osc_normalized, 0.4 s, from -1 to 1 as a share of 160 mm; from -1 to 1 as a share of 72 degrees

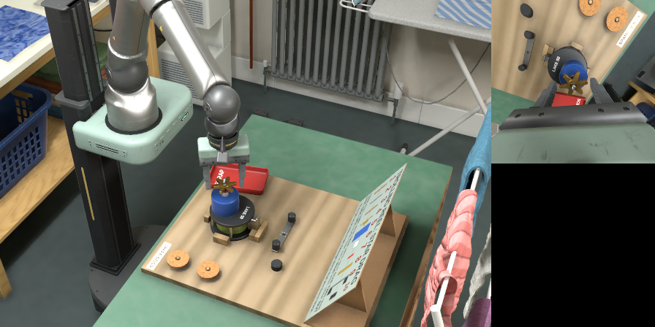R 463 -257 154, 0 0 -100, -86 -51 0, 66. Camera 992 -1269 1190, -32 69 -65, 91 42 -1

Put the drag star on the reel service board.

[0.003, 0.001, 0.000, 0.000, -0.001, -0.650, -0.21]
